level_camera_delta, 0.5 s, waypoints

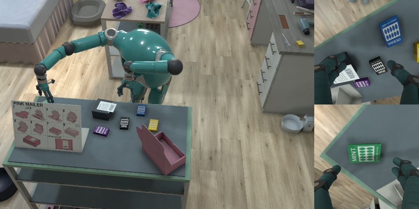R -748 1542 1499, -8 99 -9, 71 -1 -70, 112, tips 0 -65 145, 12 64 147, -12 64 147. L -194 1490 1464, -12 98 -14, 81 1 -58, 89, tips 0 54 146, 12 -52 147, -12 -52 147. Base. Camera 2467, 0 73 68, 100 0 0

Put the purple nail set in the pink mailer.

R501556507500501500483t500508500i500489500m500489499 L500500500500500500501t500500500i500500500m500500500
